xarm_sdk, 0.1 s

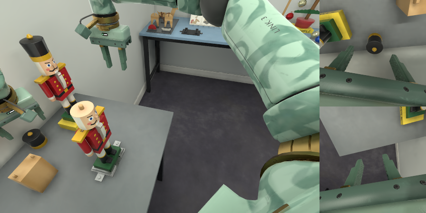R 631 -220 228, -1 1 -100, 81 59 0, 44. L 656 95 126, 26 9 -96, -26 96 1, 82. Base. Camera 184 -50 500, 54 -43 -72, -62 -78 0
right.set_servo_cartesian([631.0, -219.6, 227.8, 180.0, -0.8, 125.9])
right.set_gripper_position(338)
left.set_servo_cartesian([656.3, 95.1, 126.1, 179.1, 16.0, -165.0])
left.set_gripper_position(633)
base.move(0.0, 0.0, 0.0)

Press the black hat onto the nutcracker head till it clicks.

right.set_servo_cartesian([631.0, -219.7, 227.7, 180.0, -0.9, 125.9])
left.set_servo_cartesian([678.0, 112.4, 102.2, 179.4, 18.0, -164.4])
base.move(0.2, 0.0, 0.0)
